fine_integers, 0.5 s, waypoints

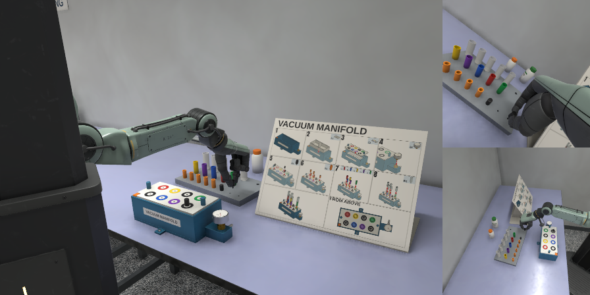R 291 -544 81, 3 -6 -100, 43 -90 7, 0, tips 19 42 148, 22 69 150, 8 54 76, -13 50 68. Base. Camera -722 -107 545, 88 -35 -31, -39 -92 -6
29149,-54442,8080,29988,6765,163,31,1924,4214,14788,2160,6912,14955,802,5399,7637,-1341,5030,6813,0,0,0

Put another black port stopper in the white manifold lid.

29649,-48410,10828,28242,12229,374,0,2138,5641,14335,2390,5522,14461,800,5395,7580,-1341,5223,6733,7,0,0
